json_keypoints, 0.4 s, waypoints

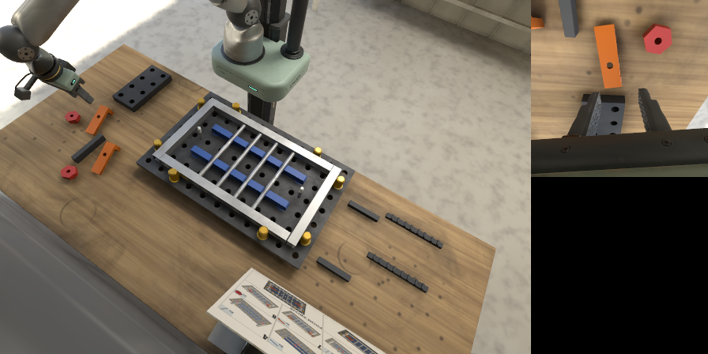R 566 -209 114, -27 -4 -96, 17 -99 0, 44. Base. Camera 829 557 807, -44 -22 -87, -55 83 7
{"arm": {"points": [598.3, -204.1, 229.3, 560.6, -177.7, 113.9, 571.7, -240.8, 113.6]}, "base": [0.0, 0.0, 0.000]}

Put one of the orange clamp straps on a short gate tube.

{"arm": {"points": [591.8, -189.9, 144.1, 553.4, -164.4, 28.8, 565.9, -227.2, 28.6]}, "base": [0.1, 0.0, 0.000]}
